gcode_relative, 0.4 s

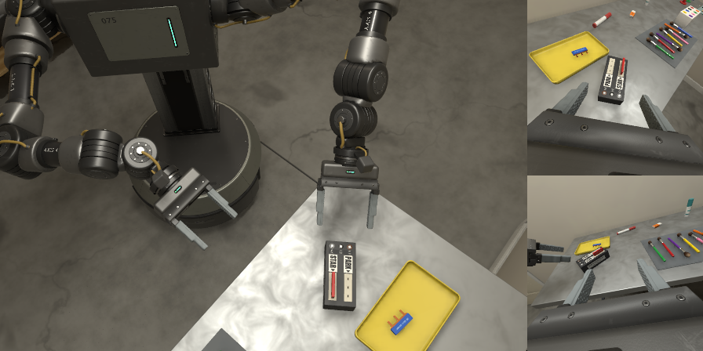R 661 174 147, 68 68 -28, 71 -70 0, 76. L 651 434 110, 78 -13 -62, -16 -99 0, 92. Camera 1009 270 1026, -46 0 -89, 7 100 -3

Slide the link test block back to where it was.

M2
